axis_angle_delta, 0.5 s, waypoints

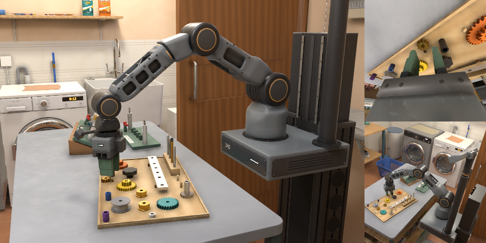R 617 40 47, 0 0 -100, -58 -82 0, 32. Base. Camera 804 1060 439, -36 -90 -24, -93 38 0

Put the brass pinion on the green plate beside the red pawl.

position: 0.2 0.2 -2.0; rotation: 0.42 -0.49 0.76 0.2
base: 0.0 0.0 0.0
